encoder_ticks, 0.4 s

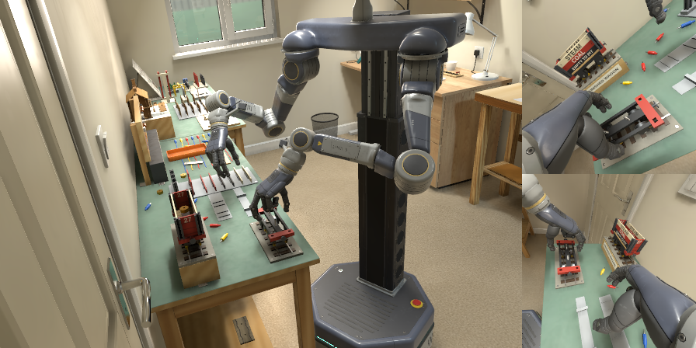R joints 90 39 -68 110 70 -89 -11, 397 -287 162, -11 29 -95, 94 34 0, 76, tips 15 1 125, 24 93 125, 6 92 125, -10 40 66, -22 39 60. L joints 17 52 -83 96 26 -73 46, 461 -57 97, 0 1 -100, -87 49 0, 73, tips 15 -3 124, 24 -90 125, 6 -90 126, -10 -41 65, -21 -39 59. Torso joints 613. Base. Camera 1193 668 719, -63 -65 -43, -67 73 -11
3076,2494,1276,3300,2848,1037,1923,76,15,1,125,24,93,125,6,92,125,-10,40,66,-22,39,60,2239,2637,1103,3140,2340,1216,2569,73,15,-3,124,24,-90,125,6,-90,126,-10,-41,65,-21,-39,59,613,0,0,2048

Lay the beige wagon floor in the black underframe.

3077,2492,1275,3301,2846,1037,1922,77,15,1,125,24,93,125,6,93,125,-10,40,66,-21,39,60,2377,2635,1103,3244,2392,1203,2499,73,15,-2,124,24,-91,125,6,-91,126,-10,-40,66,-21,-39,59,614,0,0,2048
